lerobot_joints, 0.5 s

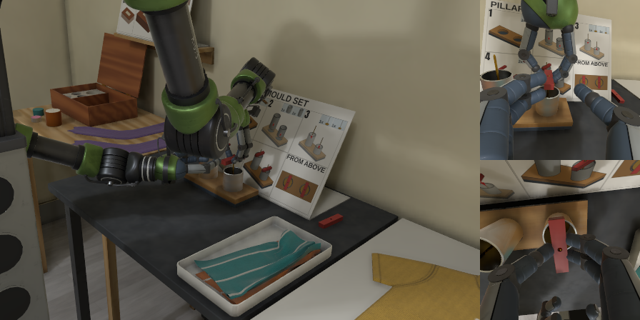R joints -26 21 80 34 -84 118, 537 69 920, -2 -4 -100, 0 -100 4, 12, tips 0 -15 145, 12 14 147, -12 14 147. L joints -23 -28 95 131 -33 -44, 440 60 940, 99 -13 -1, -13 -99 3, 35, tips 0 27 145, 12 -25 147, -12 -25 147. Torso joints 714. Base. Camera -279 -756 1394, 66 65 -39, 71 -70 5
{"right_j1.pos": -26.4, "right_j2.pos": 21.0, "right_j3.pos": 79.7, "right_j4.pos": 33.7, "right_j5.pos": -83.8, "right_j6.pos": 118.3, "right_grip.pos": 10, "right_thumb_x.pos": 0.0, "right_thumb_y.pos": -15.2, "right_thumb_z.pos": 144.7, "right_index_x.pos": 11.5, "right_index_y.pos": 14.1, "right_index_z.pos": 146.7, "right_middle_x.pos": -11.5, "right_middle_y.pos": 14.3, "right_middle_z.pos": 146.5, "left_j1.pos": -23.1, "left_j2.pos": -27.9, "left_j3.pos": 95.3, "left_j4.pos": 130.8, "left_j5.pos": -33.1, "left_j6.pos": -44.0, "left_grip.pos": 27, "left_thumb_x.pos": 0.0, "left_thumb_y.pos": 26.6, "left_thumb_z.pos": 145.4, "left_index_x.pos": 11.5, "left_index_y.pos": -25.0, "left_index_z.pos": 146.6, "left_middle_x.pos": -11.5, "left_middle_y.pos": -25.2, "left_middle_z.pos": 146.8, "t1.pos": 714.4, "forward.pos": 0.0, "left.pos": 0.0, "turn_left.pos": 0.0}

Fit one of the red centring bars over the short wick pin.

{"right_j1.pos": -26.4, "right_j2.pos": 20.9, "right_j3.pos": 77.4, "right_j4.pos": 33.9, "right_j5.pos": -81.7, "right_j6.pos": 117.0, "right_grip.pos": 0, "right_thumb_x.pos": 0.0, "right_thumb_y.pos": 2.6, "right_thumb_z.pos": 137.4, "right_index_x.pos": 11.5, "right_index_y.pos": -1.4, "right_index_z.pos": 140.8, "right_middle_x.pos": -11.5, "right_middle_y.pos": 0.0, "right_middle_z.pos": 140.7, "left_j1.pos": -23.1, "left_j2.pos": -27.9, "left_j3.pos": 95.3, "left_j4.pos": 130.8, "left_j5.pos": -33.1, "left_j6.pos": -44.0, "left_grip.pos": 28, "left_thumb_x.pos": 0.0, "left_thumb_y.pos": 26.9, "left_thumb_z.pos": 145.2, "left_index_x.pos": 11.5, "left_index_y.pos": -26.0, "left_index_z.pos": 146.4, "left_middle_x.pos": -11.5, "left_middle_y.pos": -24.7, "left_middle_z.pos": 146.7, "t1.pos": 714.5, "forward.pos": 0.0, "left.pos": 0.0, "turn_left.pos": 0.0}
